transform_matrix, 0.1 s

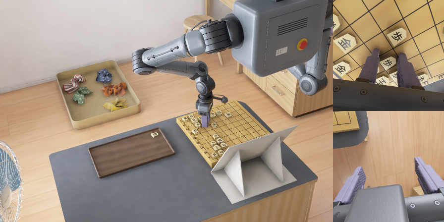R 376 -168 194, 25 21 -95, 97 -3 25, 94. L 240 166 42, 0 0 -100, -70 71 0, 35. Base. Camera -1150 994 1305, 74 -33 -59, -45 -89 -7
right matrix: -0.022 0.968 0.251 0.376 0.978 -0.031 0.206 -0.168 0.207 0.250 -0.946 0.194; gripper: 0.094
left matrix: -0.713 -0.702 0.001 0.240 -0.702 0.713 0.001 0.166 -0.001 0.000 -1.000 0.042; gripper: 0.035
base: 0.000 0.000 0.000

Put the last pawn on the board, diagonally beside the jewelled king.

right matrix: -0.022 0.968 0.251 0.376 0.978 -0.031 0.206 -0.168 0.208 0.250 -0.946 0.194
left matrix: -0.712 -0.702 0.001 0.240 -0.702 0.712 0.001 0.166 -0.001 0.000 -1.000 0.043; gripper: 0.044
